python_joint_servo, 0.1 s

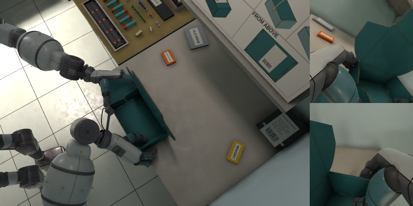R joints 54 38 -50 113 -7 -100 131, 725 -232 34, 58 8 -81, 24 -97 8, 34, tips 20 29 153, 30 84 154, 6 83 154. L joints 48 38 -51 107 9 -21 110, 703 -28 44, 20 -91 -35, -98 -21 -1, 119, tips 22 18 149, 30 -132 151, 7 -131 154. Torso joints 465. Base. Camera 753 -398 934, 6 33 -94, 94 -34 -6
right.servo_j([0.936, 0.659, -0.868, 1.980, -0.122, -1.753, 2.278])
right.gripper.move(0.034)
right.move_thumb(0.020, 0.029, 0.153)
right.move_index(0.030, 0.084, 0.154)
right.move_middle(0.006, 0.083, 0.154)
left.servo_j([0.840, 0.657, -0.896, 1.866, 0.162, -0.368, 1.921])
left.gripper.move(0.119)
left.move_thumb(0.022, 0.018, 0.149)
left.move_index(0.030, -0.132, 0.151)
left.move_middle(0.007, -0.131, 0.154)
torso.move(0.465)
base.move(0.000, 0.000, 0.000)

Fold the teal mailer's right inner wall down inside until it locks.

right.servo_j([0.997, 0.623, -0.809, 1.935, 0.047, -1.798, 2.200])
right.gripper.move(0.031)
right.move_thumb(0.020, 0.032, 0.153)
right.move_index(0.031, 0.084, 0.154)
left.servo_j([0.839, 0.653, -0.892, 1.865, 0.161, -0.381, 1.925])
left.gripper.move(0.114)
left.move_thumb(0.020, -0.007, 0.153)
left.move_index(0.029, -0.113, 0.156)
left.move_middle(0.006, -0.111, 0.156)
